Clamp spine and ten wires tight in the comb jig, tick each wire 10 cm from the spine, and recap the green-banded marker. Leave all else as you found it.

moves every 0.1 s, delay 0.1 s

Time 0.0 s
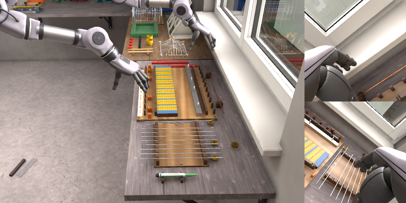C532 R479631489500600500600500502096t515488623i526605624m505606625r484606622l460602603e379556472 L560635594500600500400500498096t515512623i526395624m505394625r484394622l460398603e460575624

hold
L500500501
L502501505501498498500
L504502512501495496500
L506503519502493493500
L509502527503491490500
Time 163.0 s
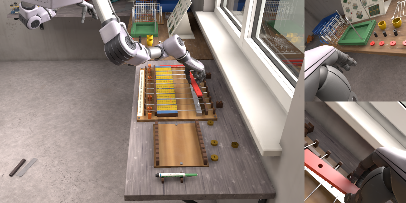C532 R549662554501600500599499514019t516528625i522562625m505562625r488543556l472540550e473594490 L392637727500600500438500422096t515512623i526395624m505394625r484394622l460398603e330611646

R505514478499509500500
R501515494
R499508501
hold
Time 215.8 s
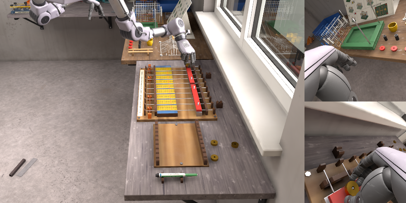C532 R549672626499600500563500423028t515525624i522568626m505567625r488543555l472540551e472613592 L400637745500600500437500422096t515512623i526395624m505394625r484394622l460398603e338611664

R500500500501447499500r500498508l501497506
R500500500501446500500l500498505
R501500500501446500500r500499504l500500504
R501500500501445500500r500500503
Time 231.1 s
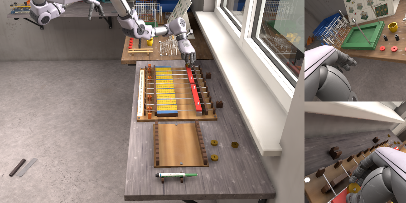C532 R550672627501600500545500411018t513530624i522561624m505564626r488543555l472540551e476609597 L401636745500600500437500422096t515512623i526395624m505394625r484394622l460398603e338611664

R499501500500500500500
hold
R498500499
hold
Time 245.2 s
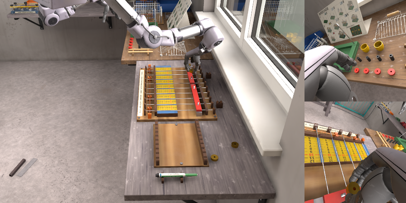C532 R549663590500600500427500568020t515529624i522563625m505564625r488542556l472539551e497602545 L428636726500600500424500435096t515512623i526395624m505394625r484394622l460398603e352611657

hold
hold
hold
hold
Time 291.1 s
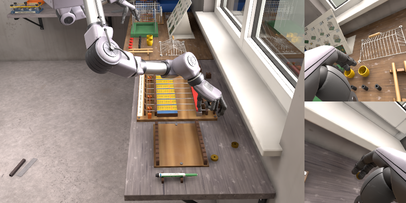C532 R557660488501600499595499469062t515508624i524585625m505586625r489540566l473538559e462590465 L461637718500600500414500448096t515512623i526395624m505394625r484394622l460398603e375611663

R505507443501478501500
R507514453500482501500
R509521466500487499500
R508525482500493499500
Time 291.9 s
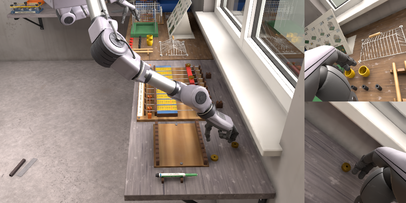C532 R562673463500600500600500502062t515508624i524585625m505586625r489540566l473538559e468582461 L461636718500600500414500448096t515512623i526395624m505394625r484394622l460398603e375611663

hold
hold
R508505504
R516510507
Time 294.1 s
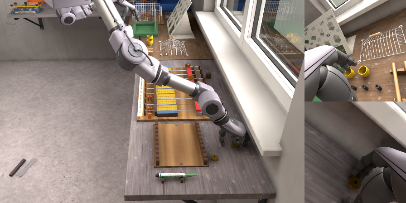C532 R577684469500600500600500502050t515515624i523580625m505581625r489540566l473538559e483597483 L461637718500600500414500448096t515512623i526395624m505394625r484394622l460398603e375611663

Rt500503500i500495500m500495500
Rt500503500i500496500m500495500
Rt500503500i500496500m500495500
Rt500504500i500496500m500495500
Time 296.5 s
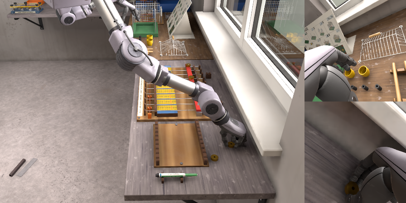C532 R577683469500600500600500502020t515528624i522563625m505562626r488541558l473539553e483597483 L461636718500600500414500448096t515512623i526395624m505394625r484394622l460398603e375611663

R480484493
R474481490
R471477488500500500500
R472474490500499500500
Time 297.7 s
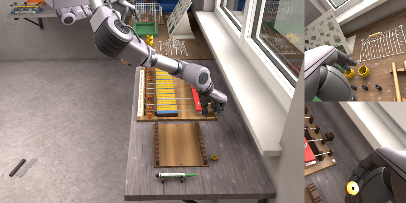C532 R558662493496600498584504555020t515528624i522563625m505562626r488542556l472539551e472571456 L461637718500600500414500448096t515512623i526395624m505394625r484394622l460398603e375611663

R497499555502465502500
R497499553502465501500
R497499550502465501500
R497499549502465501500
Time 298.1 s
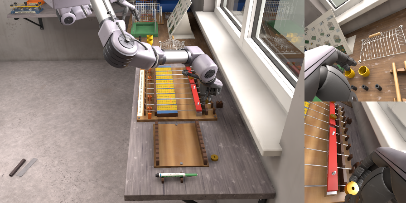C532 R556662517496600498545503589020t515528624i522563625m505562626r488542556l472539551e476585467 L461637718500600500414500448096t515512623i526395624m505394625r484394622l460398603e375611663

R496499547502465501500
R495500544501465500500
R495501543501465500500
R495501541501466500500
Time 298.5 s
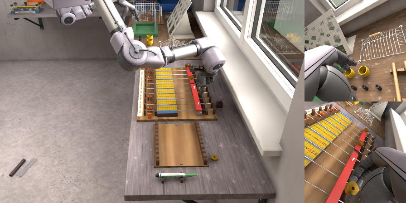C532 R554662537497600499494501600020t515528624i522563625m505562626r488542556l472539551e483599487 L461637718500600500414500448096t515512623i526395624m505394625r484394622l460398603e375611663

R495500541501466499500
R495501539501466499500
R494501537501466499500
R494501534500467499500
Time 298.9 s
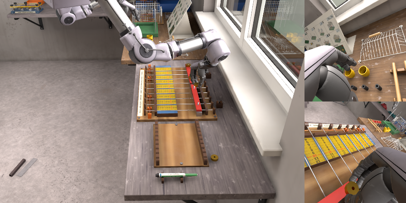C532 R551662554499600500446499584020t515528624i522563625m505562626r488542556l472539551e491605512 L461637718500600500414500448096t515512623i526395624m505394625r484394622l460398603e375611663

R495506525500476499500
R497510515500486500500
R498508505499493500500
R500503502
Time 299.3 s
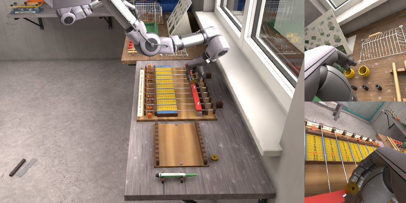C532 R549665564499600500422499563020t515528624i522563625m505562626r488542556l472539551e495605530 L461637718500600500414500448096t515512623i526395624m505394625r484394622l460398603e375611663

hold
hold
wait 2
R500500499
hold
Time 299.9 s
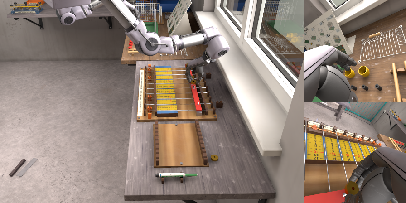C532 R549665564500600500422500562020t515528624i522563625m505562626r488542556l472539551e495605532 L461637718500600500414500448096t515512623i526395624m505394625r484394622l460398603e375611663

hold
hold
R500502500
R501504500
R501505501
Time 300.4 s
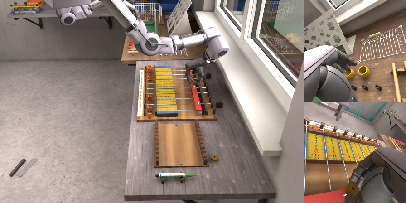C532 R549666564500600499422500562020t515528624i522563625m505562626r488542556l472539551e495605532 L461637718500600500414500448096t515512623i526395624m505394625r484394622l460398603e375611663

R501505501
R501505500
R500505500
R500506500
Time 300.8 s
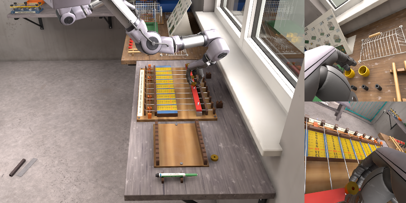C532 R550668564500600500422500562020t515528624i522563625m505562626r488542556l472539551e496604533 L461637718500600500414500448096t515512623i526395624m505394625r484394622l460398603e375611663

R500506500
R500505500
R500504500
R500503500
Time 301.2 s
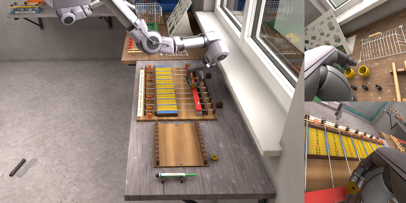C532 R550671564500600500422500562020t515528624i522563625m505562626r488542556l472539551e496604534 L461637718500600500414500448096t515512623i526395624m505394625r484394622l460398603e375611663

hold
hold
R499502499500503500500t501513496i500494498m500492496r500501500l500501500
R499503498500507500500t501511498i500495499m500493497
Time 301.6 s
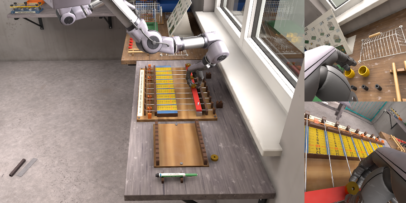C532 R550671564500600500422500563020t515527624i522563625m505562626r488542556l472539551e497603534 L461636718500600500414500448096t515512623i526395624m505394625r484394622l460398603e375611663

R499503498500517500500t501510498i500496499m500494498
R500502498500527500500m500494498
R500503498500540499500
R499503499500551499500t501509498m500494498
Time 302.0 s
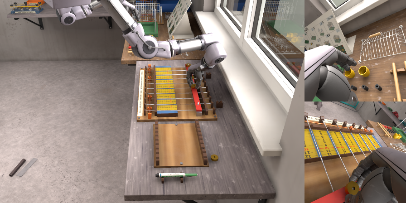C532 R550671564500600500444500583021t515528624i522564625m505562626r488543556l472540551e492607527 L461636718500600500414500448096t515512623i526395624m505394625r484394622l460398603e375611663

R499502498500556500500t501508498i500496499
R499503498501556500500t501507498m500495498
R499503499501556500500
R498502499500556499500m500494498
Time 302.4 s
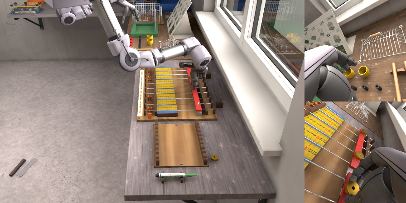C532 R550671564500600500522500598021t515527624i522564625m505563625r488543556l472540551e475613512 L461636718500600500414500448096t515512623i526395624m505394625r484394622l460398603e375611663

R498502499500556499500t501511497i500494498m500493497
R498503499500555499500t501513497i500493498m500492497
R499502499500556500500t501514497m500491497
R499502499499556500500t501515496i499492498m500491497
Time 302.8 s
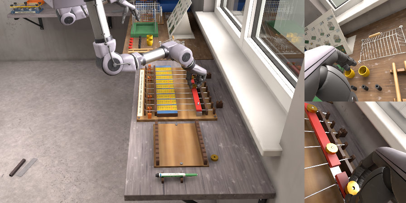C532 R550671564500600500587500550020t515528624i522564625m505562625r488543556l472540551e457619518 L461636718500600500414500448096t515512623i526395624m505394625r484394622l460398603e375611663

R499502499499556500500
R498502499499555499500t501514496i500493498m500492497
R498502499499556499500t501513497i500494498
R499502499499555500500t501512497m500493497
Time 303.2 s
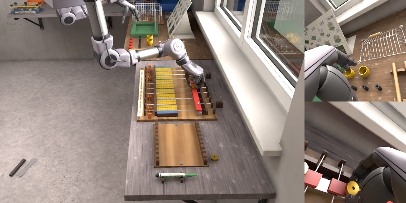C532 R550671564500600501596500470020t515528624i522564625m505562625r488543556l472540551e451621536 L461636718500600500414500448096t515512623i526395624m505394625r484394622l460398603e375611663

R499502500499556501500t501511498i500495499
R499502500499555501500m500494498
R499502500499556500500
R499502500499555500500t501511497i500496499
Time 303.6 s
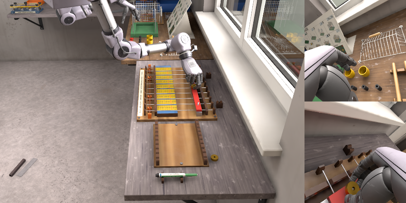C532 R550671564500600501543501410020t515527624i522563625m505562625r488543556l472540551e462616551 L462636718500600500414500448096t515512623i526395624m505394625r484394622l460398603e375611663

R499502500499555501500t501510498i500497499m500495498
R499501500500553501500t501508498
R499501500500533501500
R499501500499512501500t502508498
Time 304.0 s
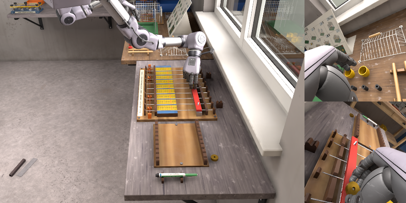C532 R550671564501600500469501405021t514527624i522563625m505563625r488543556l472540551e482607559 L462636718500600500414500448096t515512623i526395624m505394625r484394622l460398603e375611663

Rt503510498
R499501500t502511497i500496499m500494498
R499501500501499501500t501509498i500497499m500495498
R499502500501497501500t500503500i500499500m500498500
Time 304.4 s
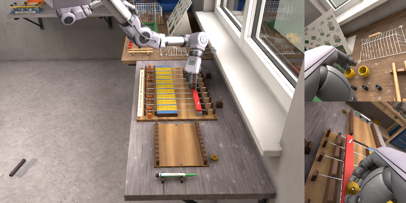C532 R550671564500600500465500407021t515527624i522563625m505562625r488543556l472540551e485605560 L461636718500600500414500448096t515512623i526395624m505394625r484394622l460398603e375611663

R499501500500493500500t500499500i500501500m500501500
R499501500500483500500
R499502500500473500500t500499500i500501500m500501500
R499502500500461500500i500501500m500502500
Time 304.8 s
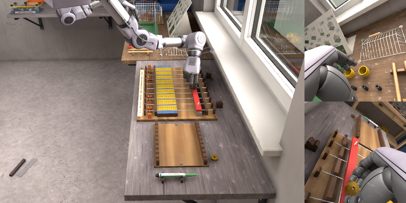C532 R550672564500600500483500402024t515525624i522564625m505563625r488543556l472540551e482607559 L462636718500600500414500448096t515512623i526395624m505394625r484394622l460398603e375611663

R500500500500453499500t499498500i500502500
R500500500500449499500t500499500
R500500500500447499500t499500500
R500500500500446499500t500501500m500501500r500499501l500500501
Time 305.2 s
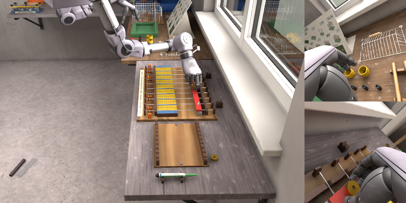C532 R550672564499600500550501413027t515524624i522566625m505565625r488543556l472540551e466615553 L461636718500600500414500448096t515512623i526395624m505394625r484394622l460398603e375611663

R500499499500446499500i500501500m500503500r500498504l500498503
R500499499500447500500r500498505l500499504
R500500500501448500500l500499503
R501500501501448499500
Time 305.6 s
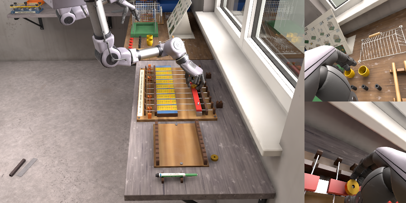C532 R550672563499600499597501475028t515525624i522568625m505568625r488541560l473539554e452620540 L461636718500600500414500448096t515512623i526395624m505394625r484394622l460398603e375611663

R501499500501448499500
R501499500501447500500
R500499500501447501500
R500499501501447501500i500499500
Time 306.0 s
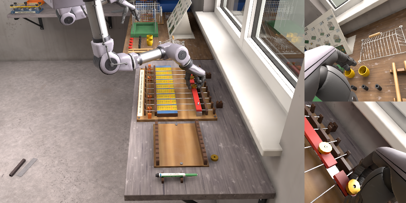C532 R550672563500600499586501550028t515525624i522568625m505568625r489541561l473539555e453620523 L461637718500600500414500448096t515512623i526395624m505394625r484394622l460398603e375611663

R501499501502446501500
R501499500502447501500
R501499500501447501500
R500499500501447501500
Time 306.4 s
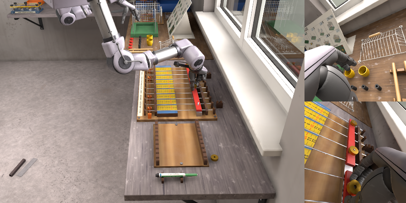C532 R550672563501600499526501597028t515525624i522567625m505568625r489541561l473539555e469615511 L461637718500600500414500448096t515512623i526395624m505394625r484394622l460398603e375611663

R500498500501446501500
R501498500500448501500
R501499501500447501500
R501499501500446502500
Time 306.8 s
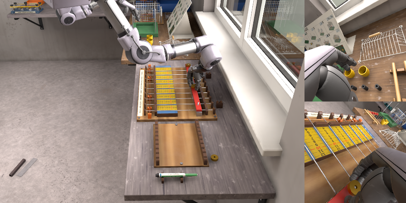C532 R550672563502600500450501586028t515525624i522567625m505568625r489541561l473539555e487610521 L461637718500600500414500448096t515512623i526395624m505394625r484394622l460398603e375611663

R500498501500451502500r500500502l500499502
R499497501499469501500r500499503
R499498500499488501500l500499502
Ri500501500r500500502l500500502
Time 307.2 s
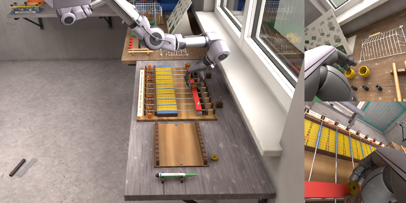C532 R550672564501600501411500545028t515525624i522567625m505568625r489540563l473538557e499601539 L462636718500600500414500448096t515512623i526395624m505394625r484394622l460398603e375611663

Rr500500502l500500502
hold
hold
R500500500500503500500t500504500i500497500m500497500r500500501l500500501
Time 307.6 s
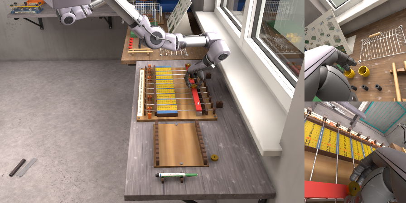C532 R550672564500600500410500544028t515525624i522568625m505568625r489540565l473538559e500600540 L461636718500600500414500448096t515512623i526395624m505394625r484394622l460398603e375611663

R500500500500508500500t500505500i500496500m500496500
R500500500500517500500t500502500i500499500m500499500
R499501500500527500500t501508498i500497499m500497499r500500499l500500499
R500501500500539500500t502516495i500494498m500494497r500500497l500500497
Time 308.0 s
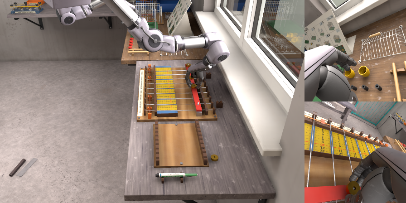C532 R550672564500600500420500560024t515527625i522566625m505566625r489540566l473538560e498602536 L461636718500600500414500448096t515512623i526395624m505394625r484394622l460398603e375611663

R500500499500548500500t502520494i499491498m500492497
R499500499500551500500t503519494i499491497m500493497r500500497
R498500500501553500500t503519494i499489497m500492497r500500497l500500498
R499500500501554499500t504518494l500500498
